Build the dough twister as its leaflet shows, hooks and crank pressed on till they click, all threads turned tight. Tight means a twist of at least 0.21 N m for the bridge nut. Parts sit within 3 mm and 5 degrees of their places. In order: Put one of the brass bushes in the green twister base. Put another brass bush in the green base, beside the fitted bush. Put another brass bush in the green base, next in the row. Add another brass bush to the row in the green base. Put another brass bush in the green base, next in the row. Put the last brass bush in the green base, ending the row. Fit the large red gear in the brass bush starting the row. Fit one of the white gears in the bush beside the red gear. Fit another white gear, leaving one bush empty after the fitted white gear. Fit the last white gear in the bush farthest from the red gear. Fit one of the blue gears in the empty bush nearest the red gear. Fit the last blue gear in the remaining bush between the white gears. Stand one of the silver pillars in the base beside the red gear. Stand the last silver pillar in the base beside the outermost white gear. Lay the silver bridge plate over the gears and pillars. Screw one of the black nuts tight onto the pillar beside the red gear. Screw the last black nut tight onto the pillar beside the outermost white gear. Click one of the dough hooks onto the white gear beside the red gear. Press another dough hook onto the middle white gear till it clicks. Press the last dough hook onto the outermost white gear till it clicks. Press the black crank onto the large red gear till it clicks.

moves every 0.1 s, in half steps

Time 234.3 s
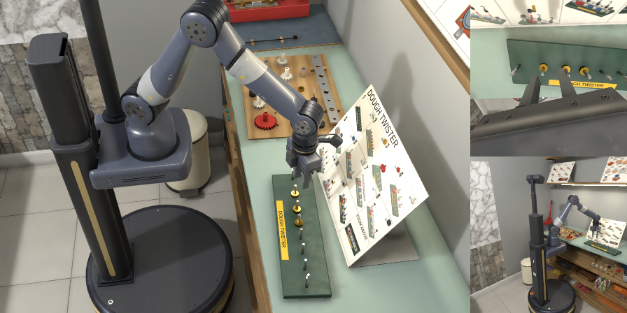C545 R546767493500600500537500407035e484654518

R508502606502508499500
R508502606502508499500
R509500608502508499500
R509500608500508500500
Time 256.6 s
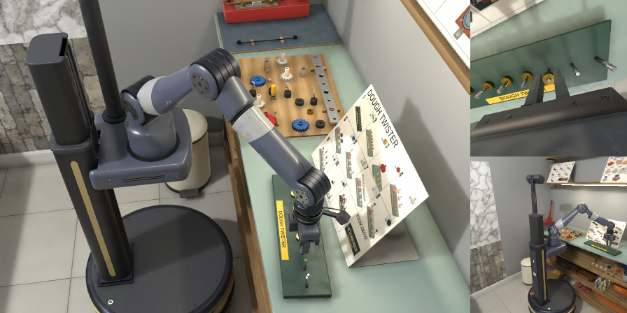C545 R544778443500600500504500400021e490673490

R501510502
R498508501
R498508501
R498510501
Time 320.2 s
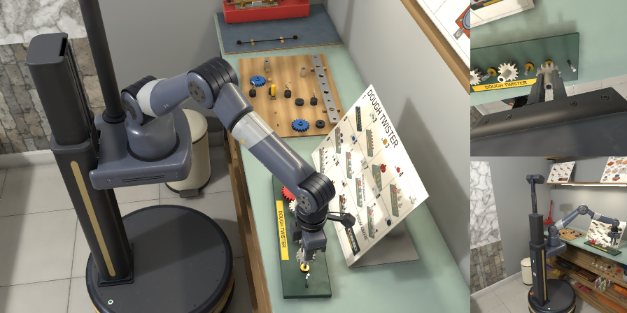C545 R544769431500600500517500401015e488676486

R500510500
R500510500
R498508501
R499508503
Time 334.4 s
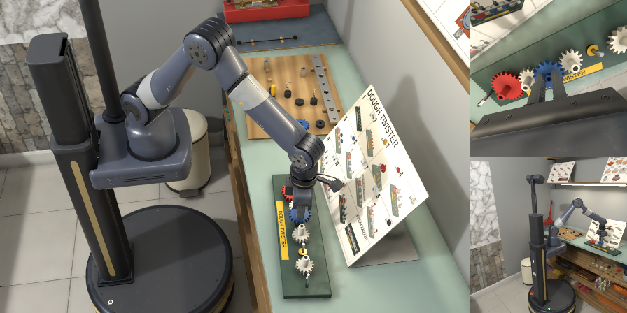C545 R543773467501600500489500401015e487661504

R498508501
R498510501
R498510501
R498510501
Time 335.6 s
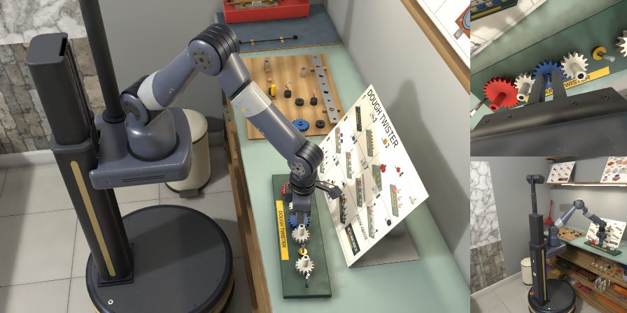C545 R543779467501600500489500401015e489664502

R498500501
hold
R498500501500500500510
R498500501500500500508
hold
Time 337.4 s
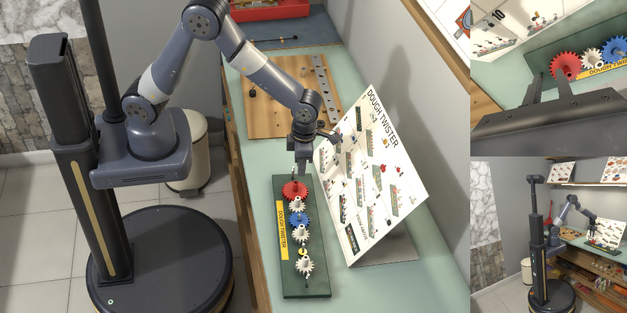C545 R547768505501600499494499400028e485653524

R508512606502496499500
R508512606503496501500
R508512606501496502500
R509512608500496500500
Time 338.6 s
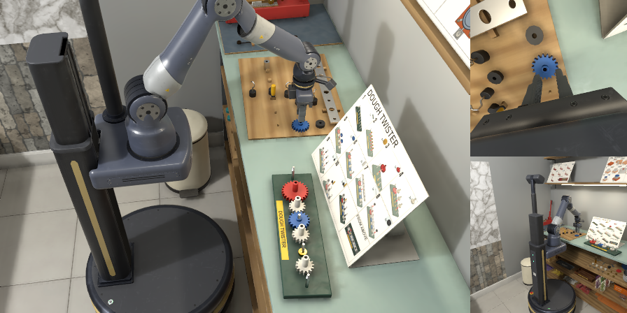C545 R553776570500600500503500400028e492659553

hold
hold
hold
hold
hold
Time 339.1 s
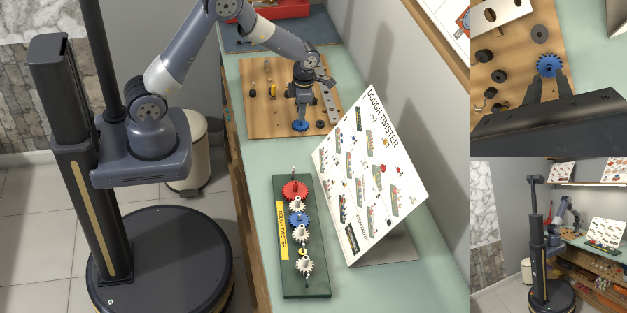C545 R553776571500600500503500400028e492659554

R500498496
hold
R498498497
hold
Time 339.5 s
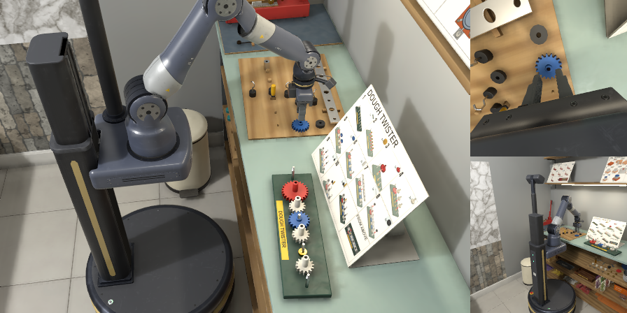C545 R553776571500600500503500400028e492659554

hold
R502516499
R503534498
R502540499
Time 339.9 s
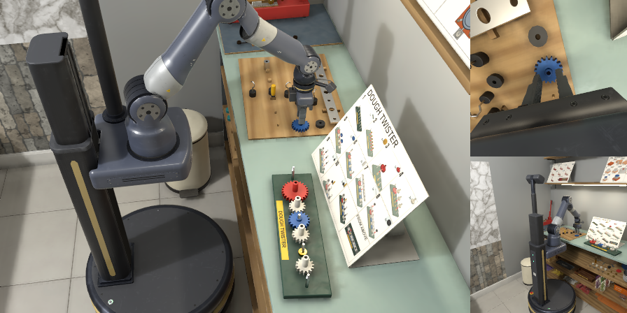C545 R553781571500600500503500400028e494661554

R501534497
R499520498
hold
hold
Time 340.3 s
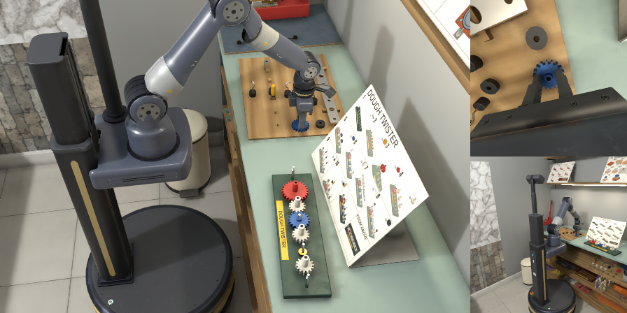C545 R553785571500600500503500400028e497664555

R497498499500500500482
hold
R499498498
hold
hold
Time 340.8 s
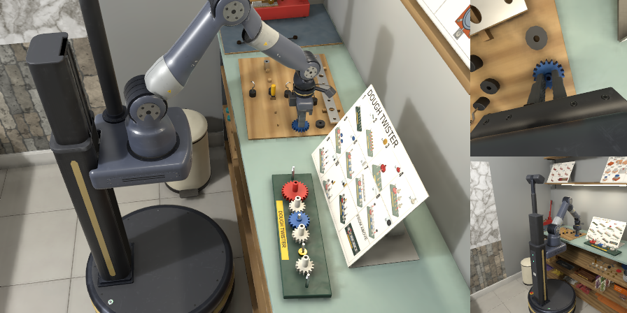C545 R553785571500600500503500400015e497664555

hold
R498474497
R497450488
R495432464
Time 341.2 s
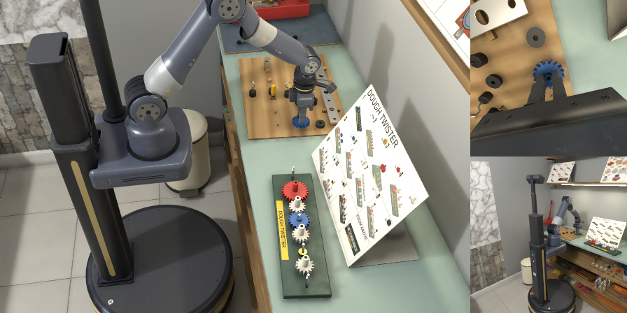C545 R553778569500600500503500400015e494661554

R494430437
R491446413
R490466399
R491480392
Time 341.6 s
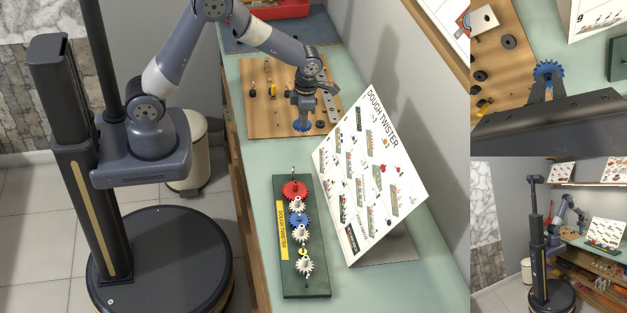C545 R552767550500600501503501400015e487654544

R489488389498502501500
R489492389
R490494390
R490494390
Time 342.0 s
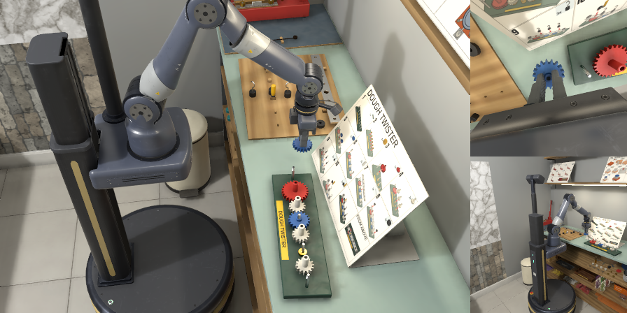C545 R550766526500600501502501400015e485652534

R491492392499502498500
R490492390
R490492390
R492492389498502501500
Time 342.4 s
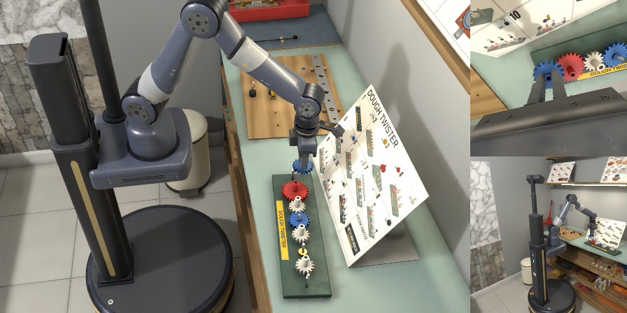C545 R548764502500600501501501400015e484653523

R490492390
R491494392
R491494392
R492492394500502500500
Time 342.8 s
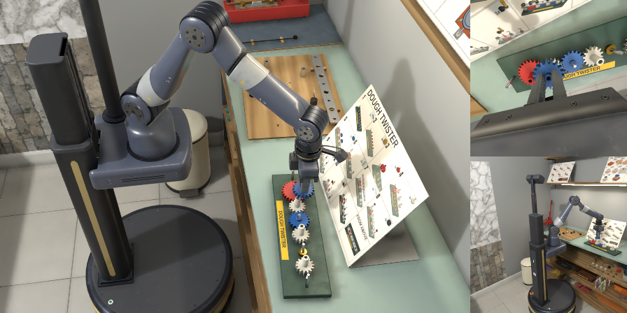C545 R546763478500600500500500400015e484656513

R490492390
R490492390
R491494392
R491502397
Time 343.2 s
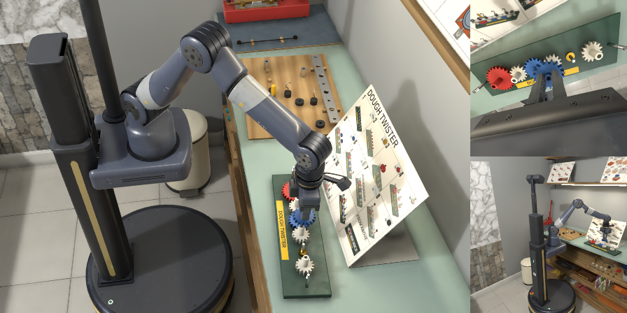C545 R544762454500600501500501400015e485662501

R492514406
R494528437
R496534470499502498500
R499522491
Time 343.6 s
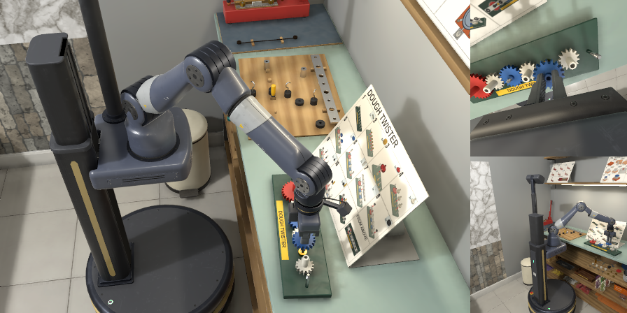C545 R543768442500600501499501400015e487669492

hold
hold
R499498503
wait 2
R499498503
hold
R499498503
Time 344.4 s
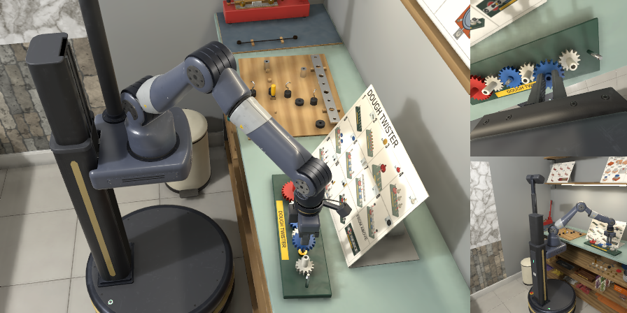C545 R543769442500600501499501400015e487669492

hold
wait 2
R498502501
R499506503498500501500
R499508503
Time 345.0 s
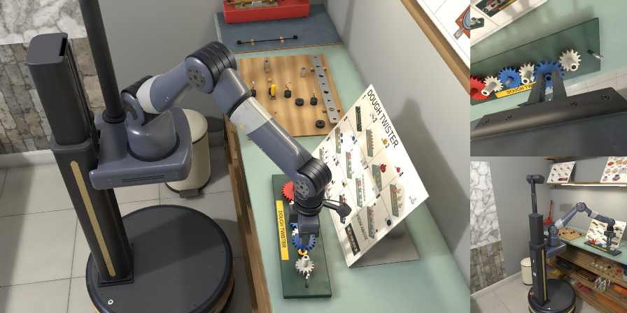C545 R543769443500600500499500400015e487669492

R498510501
R498510501
R498510501
R498508501
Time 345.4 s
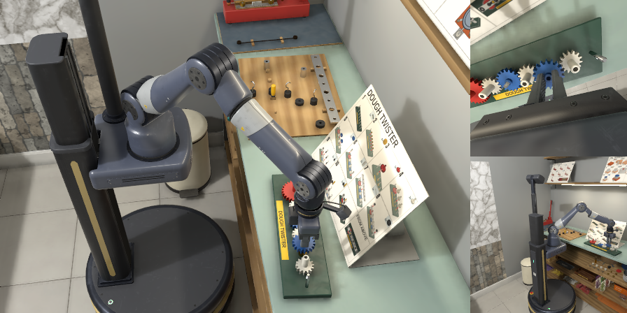C545 R544772443500600500499500400015e488670492

R498510501
R498510501
R500510500
R500508500
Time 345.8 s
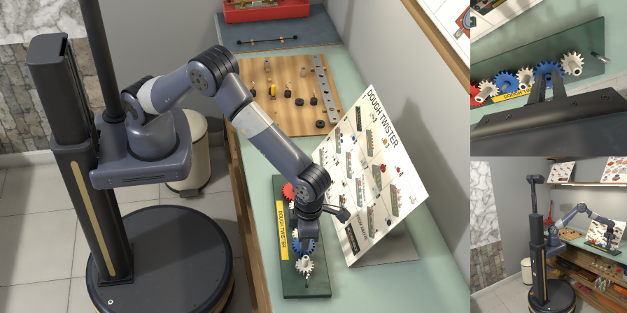C545 R544774443500600500499500400015e489671491

R498508501
R498508501
R498510501
R498510501
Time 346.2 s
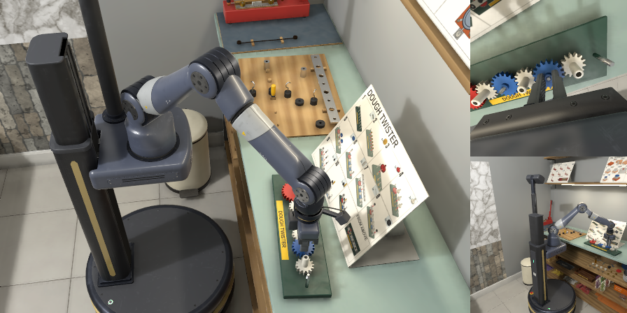C545 R544776443500600500499500400015e489672491

R498510501
R500508500
R500508500
R499506503
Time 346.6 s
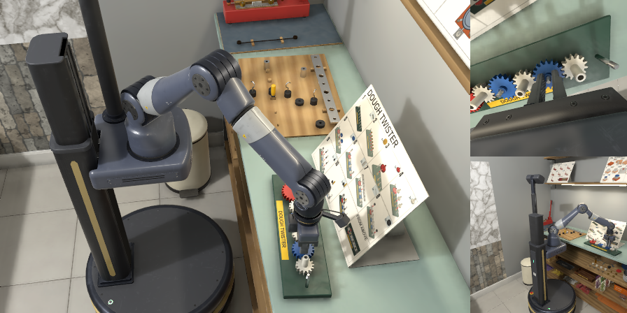C545 R544779443500600500499500400015e490674490

hold
hold
hold
R498500501500500500510
R498500501500500500508
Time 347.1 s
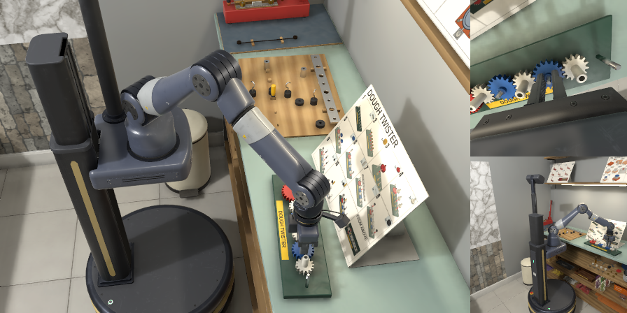C545 R544779443500600500499500400018e490674490

hold
hold
R498486501
R498462501
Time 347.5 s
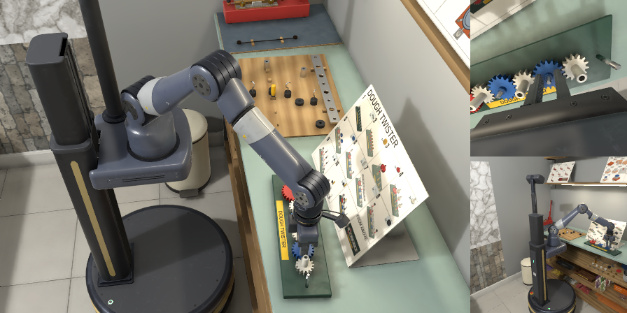C545 R544778443500600500499500400023e490673490

R499436510500500500511
R497418527
R494426554
R492454586
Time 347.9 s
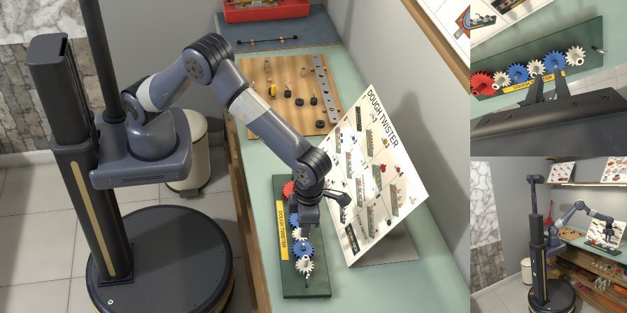C545 R543763449500600500499500400023e485664497

R491484604
R491498609
R491502609
R492504611502498499500
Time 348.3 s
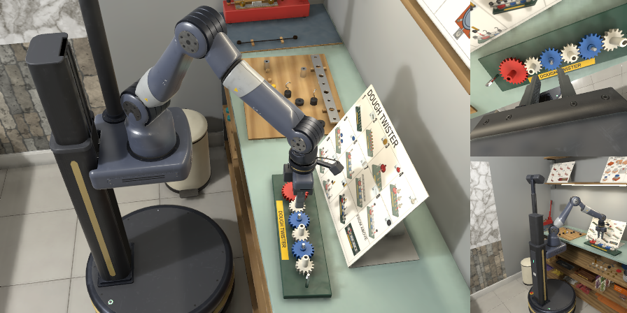C545 R542762472500600500499500400034e481655510

R491504609
R490504610
R491504609
R492504611
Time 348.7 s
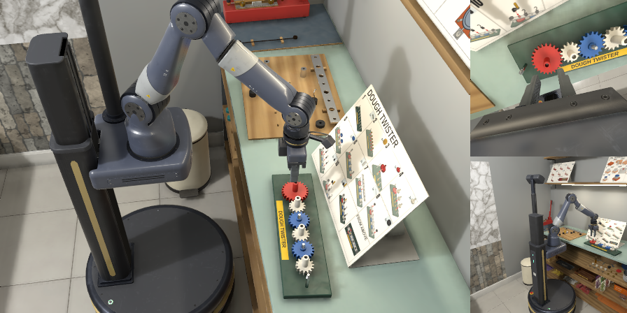C545 R540763496500600500500500400034e478650521

R491504609
R491504609
R491504609
R491502609500498500500
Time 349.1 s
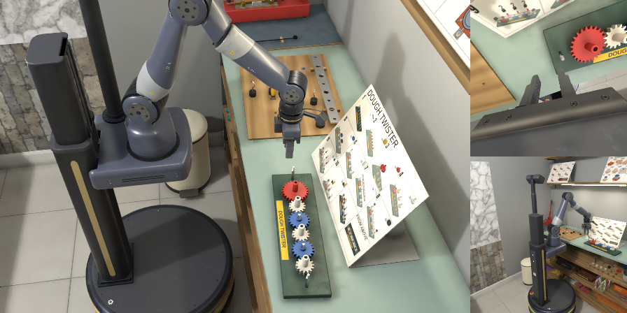C545 R538764520500600500499500400034e476648531

R492502606
R492504606
R491504609
R491504609
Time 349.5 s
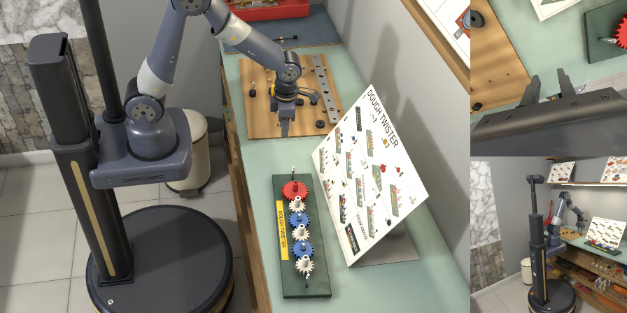C545 R536765544500600499500499400034e475647540

R491504609
R493504608
R493504608503498501500
R493504608
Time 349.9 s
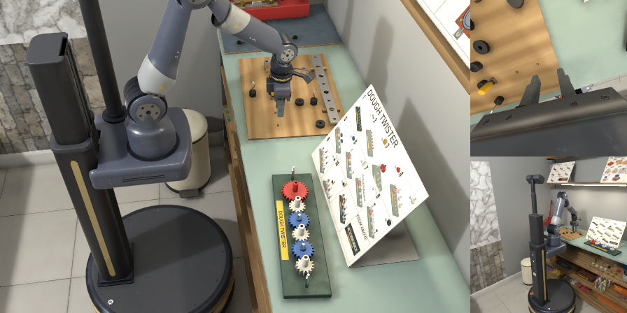C545 R535766568500600499501499400034e476648550

R493502608
R493502608
R492504611
R491504609
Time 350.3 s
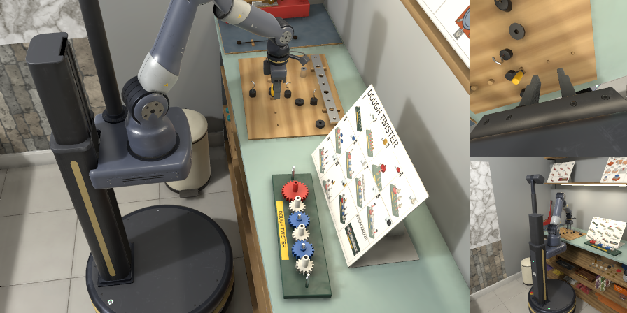C545 R533767589500600499501499400034e478651561

R491502609
R492502606
R492504606
R492504606502498499500
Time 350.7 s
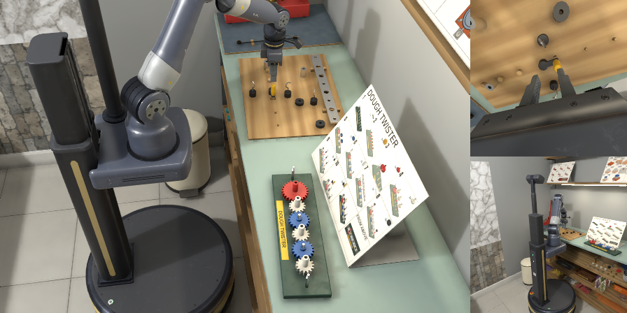C545 R532768616499600499501499400034e479657573

R492502606
R492502606
R492506606
R491510604
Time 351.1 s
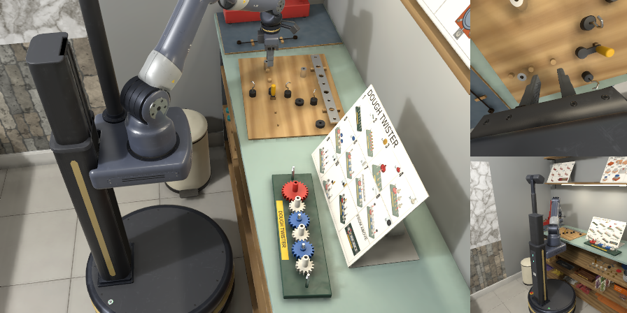C545 R530769639500600499502499400034e480666586

R493514587
R496518560
R497516532
R497508511
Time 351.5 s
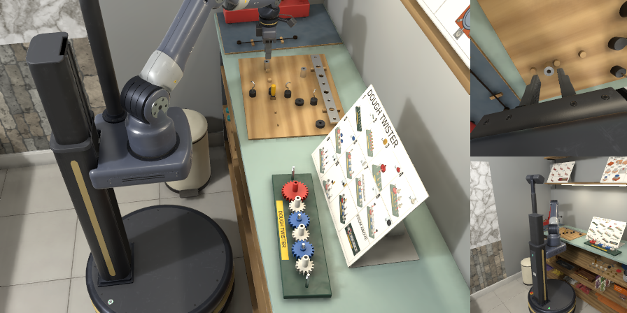C545 R529773654500600499502499400034e482675595

hold
R499498498
hold
R498508497
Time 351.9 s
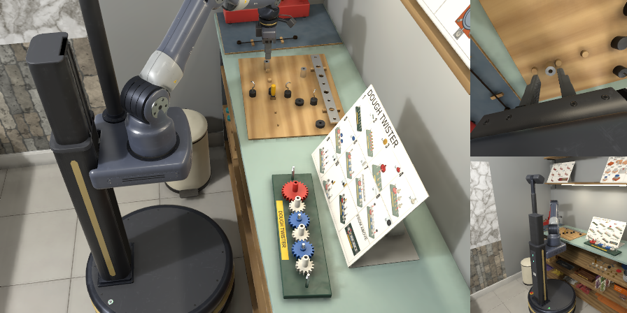C545 R529773654500600500502500400034e482675595

R497526495
R496538493
R497538495
R498526497
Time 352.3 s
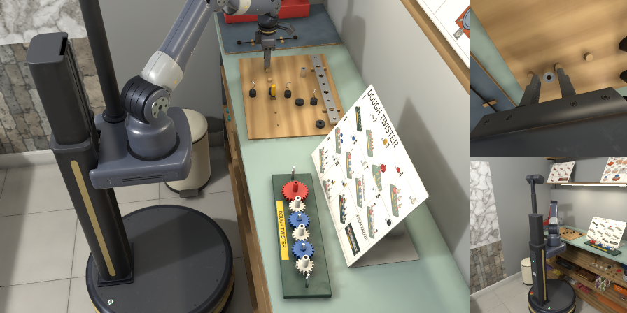C545 R528781654500600500502500400034e483677596

R499512498
hold
hold
R499496498500500500482
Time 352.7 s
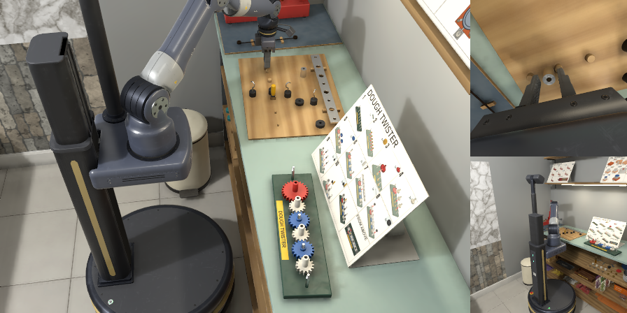C545 R528782654500600500502500400032e483678597

hold
hold
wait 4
R498498497
R499498494
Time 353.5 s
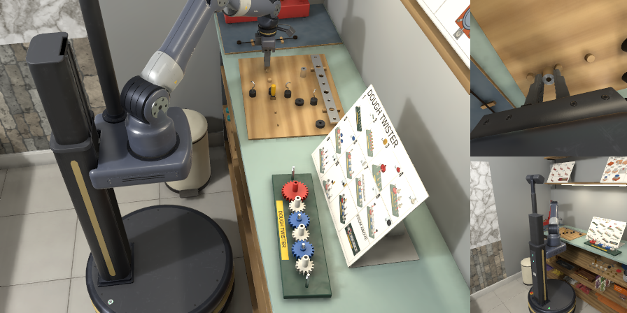C545 R528782654500600500502500400021e483678597

hold
hold
hold
R498474497
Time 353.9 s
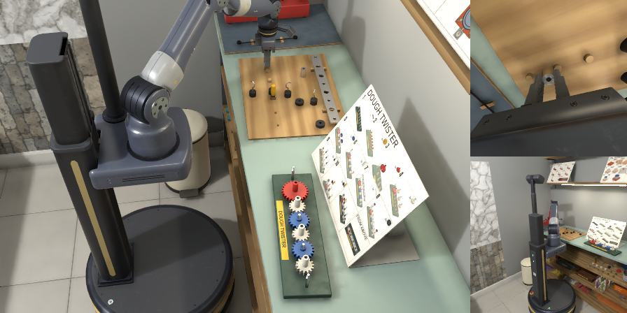C545 R528782653500600500502500400021e483678597

R498448497
R498422489
R501410474
R505424444
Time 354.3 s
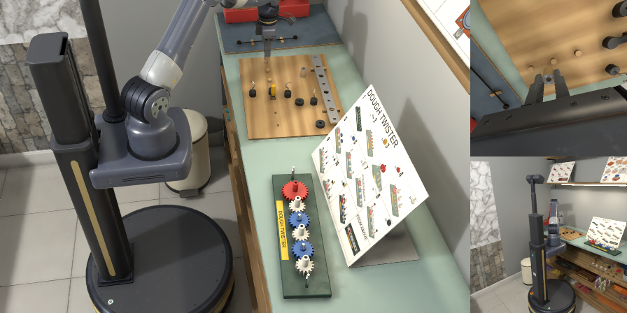C545 R529767651500600500502500400021e480670591

R507452415
R508476398
R508490394
R509498391
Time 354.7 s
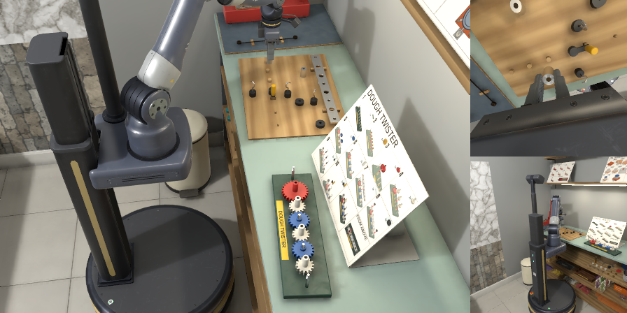C545 R531761630500600500502500400021e478659579

R509498391
R509498391
R509496391
R509496391
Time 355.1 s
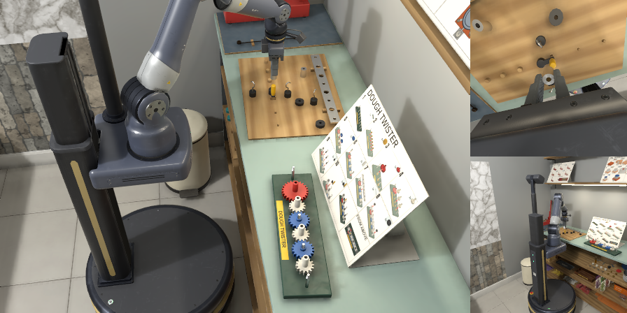C545 R533760607500600500502500400021e476652566

R509498391
R509498391
R510498393
R510496393
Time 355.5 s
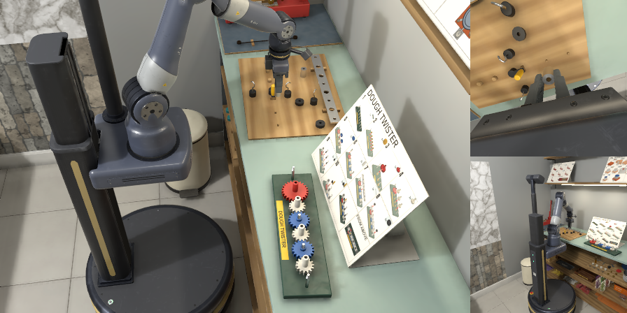C545 R535760584500600501502501400021e474648556

R510498393
R510498393
R510498393
R510496393
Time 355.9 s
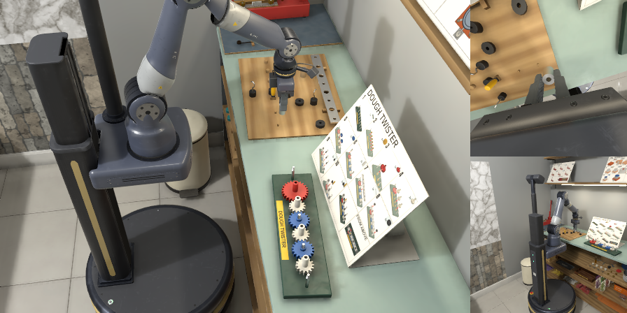C545 R537760560500600501502501400021e473646546

R510498393
R510498393
R510498393
R510498393
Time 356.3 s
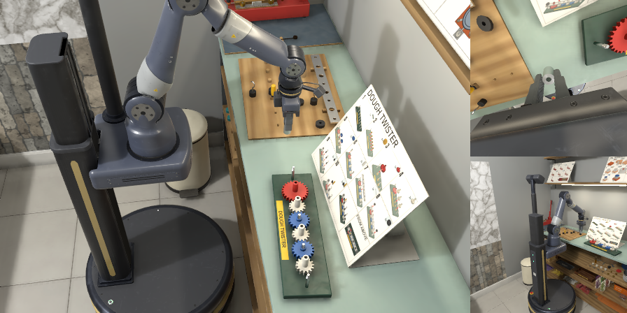C545 R540759537500600501502501400021e474646537

R510498393
R510502393
R509508400
R507514424
